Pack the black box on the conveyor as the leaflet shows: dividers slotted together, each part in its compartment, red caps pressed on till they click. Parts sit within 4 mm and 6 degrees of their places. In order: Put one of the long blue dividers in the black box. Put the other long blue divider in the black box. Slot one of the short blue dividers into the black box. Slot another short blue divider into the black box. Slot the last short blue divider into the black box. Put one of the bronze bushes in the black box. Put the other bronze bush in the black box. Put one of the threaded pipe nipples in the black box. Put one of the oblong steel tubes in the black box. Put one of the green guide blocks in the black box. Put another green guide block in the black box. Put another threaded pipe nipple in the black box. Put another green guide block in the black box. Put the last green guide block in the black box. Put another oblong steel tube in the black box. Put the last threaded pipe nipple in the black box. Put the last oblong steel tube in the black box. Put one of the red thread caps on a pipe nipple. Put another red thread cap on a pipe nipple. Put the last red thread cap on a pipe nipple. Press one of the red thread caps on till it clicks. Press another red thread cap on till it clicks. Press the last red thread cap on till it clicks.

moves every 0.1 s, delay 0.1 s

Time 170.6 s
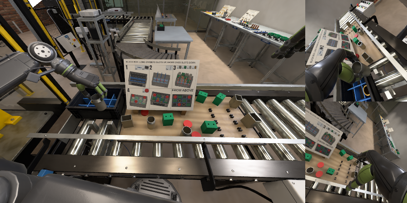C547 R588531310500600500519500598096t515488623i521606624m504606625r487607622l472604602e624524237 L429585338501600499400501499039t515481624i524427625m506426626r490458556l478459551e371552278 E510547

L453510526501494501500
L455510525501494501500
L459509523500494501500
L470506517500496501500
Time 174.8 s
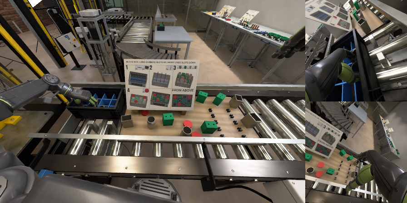C547 R587530310501600500519500598096t515488623i521606624m504606625r487607622l472604602e625524238 L400623356502600501401502485041t515482625i524427625m506426626r490458556l478458551e374560283 E510547

Lt500504500i500494500m500495500
Lt500507500i500491500m500491500r500500503l501502502
Li500494500m500494500r500501504l500501503
Lt500503500i500497500m500497500r500502507l500501504
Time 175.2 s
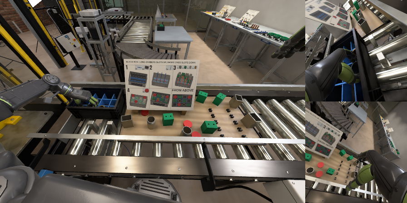C547 R587531310501600500519500598096t515488623i521606624m504606625r487607622l472604602e625524237 L400624356502600501401502485054t514488625i524419625m506419626r490458557l478459552e375560283 E510547

Lt501499500r500501504l500501503
Lr500500504l501503504
Lr500500502l501502503
Lr500500502l501500504
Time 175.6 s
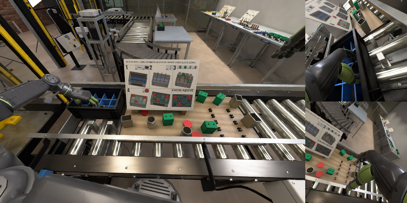C547 R587530310501600500519500598096t515488623i521606624m504606625r487607622l472604602e625524237 L400624356502600501401502485056t515488625i524418625m506418626r490459563l478461556e374560283 E510547

Lr500500502l500500502
Lr500500502
Ll500500501
L500499498r500501501
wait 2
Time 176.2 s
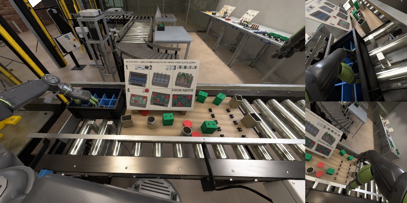C547 R587530310501600500519500598096t515488623i521606624m504606625r487607622l472604602e625524237 L399624355502600501401502485055t515488625i524418625m506418626r490459566l479461560e374560283 E510547

L500498499
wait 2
L501491499
L501481499t500494500i500506500m500506500
L503469499500499500500t500488500i500512500m500512500
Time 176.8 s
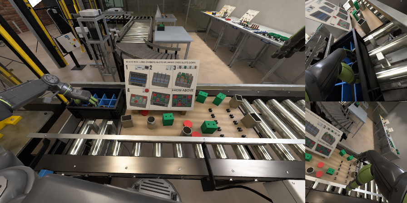C547 R587530310501600500519500598096t515488623i521606624m504606625r487607622l472604602e625524237 L399623355502600501401502485055t515488625i524418625m506418626r490460566l479461560e374560283 E510547

L506462498500497500500i500512500m500513500
L514466496500492501500t500489500i500512500m500513500
L522476495500487502500t500489500i500511500m500506500
L528486494500484502500i500505500m500506500
